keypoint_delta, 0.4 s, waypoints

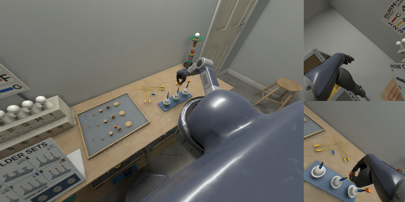R 208 519 633, -3 100 4, -57 -5 82, 0, tips 15 35 124, 17 55 125, 7 45 63, -10 43 56, -22 42 50. L -585 326 -123, -75 62 -24, 64 77 -2, 96, tips 15 12 123, 21 -106 124, 4 -106 125, -13 -107 122, -28 -104 102. Base. Head -43 49. Camera 718, 0 76 65, 100 0 0

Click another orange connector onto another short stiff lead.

R503501499503499495498499503t505530487i505472485m500500500r500500500l501498501 L499500500501500499500501499 B500500500 E500500
